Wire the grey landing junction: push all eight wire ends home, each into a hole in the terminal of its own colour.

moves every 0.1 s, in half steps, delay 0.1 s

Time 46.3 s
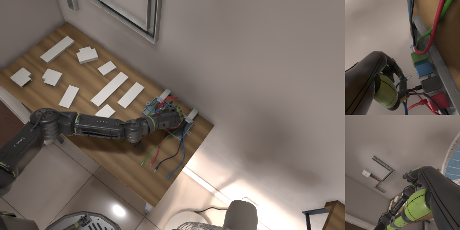C565 R507665231431501572573501569096t515488623i521606624m504606625r487607622l472604602e507713122 L529744368532535588405506531000t518462607i519446609m506455562r490457556l478458550e415723337

hold
hold
hold
L498498501
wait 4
L497504499
L496508498
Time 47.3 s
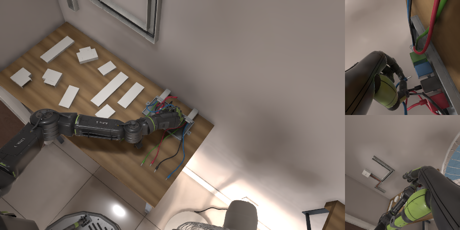C565 R507665231431501572573501569096t515488623i521606624m504606625r487607622l472604602e507713122 L529745368532534588405506532000t518462607i519446609m506455562r490457556l478458550e415723337

L496512498
L497510499
L498508501
L498506501
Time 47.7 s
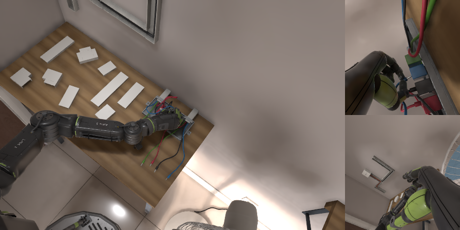C565 R507665231431501572573501569096t515488623i521606624m504606625r487607622l472604602e507713122 L529747367532534588405506532000t518462607i519446609m506455562r490457556l478458550e415725336

L496506500
L497508499
L496508498t502482488i503518487
L495510496t503480486i504520485
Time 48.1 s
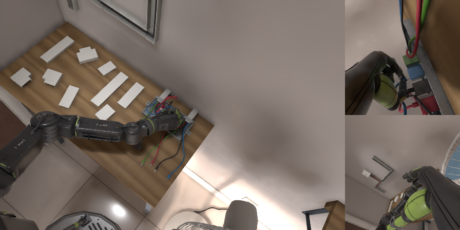C565 R507665231431501572573501569096t515488623i521606624m504606625r487607622l472604602e507712122 L529748367532534588405507532000t517462607i519446609m506455562r490457556l478458550e415726336

L494510494t504477484i505523482
L495512491t505475481i506525479
L495514491t506472478i507527476
L495516491t506471476i507528474
